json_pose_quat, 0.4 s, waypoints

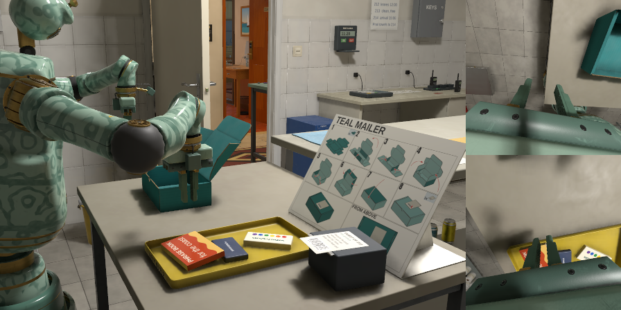R 408 -292 100, 1 0 -100, 100 -1 1, 13. L 405 250 162, -1 1 -100, -17 -98 0, 46. Base. Camera 13 -1315 478, 44 87 -25, 89 -45 0
{"right": {"position": [0.408, -0.292, 0.100], "rotation": [0.000, 0.710, 0.704, 0.003], "gripper": 0.013}, "left": {"position": [0.405, 0.250, 0.162], "rotation": [0.002, -0.996, 0.087, 0.004], "gripper": 0.046}, "base": [0.000, 0.000, 0.000]}

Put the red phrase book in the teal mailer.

{"right": {"position": [0.367, -0.384, 0.090], "rotation": [0.039, 0.679, 0.733, 0.027], "gripper": 0.080}, "left": {"rotation": [0.004, -0.997, 0.082, -0.002]}}
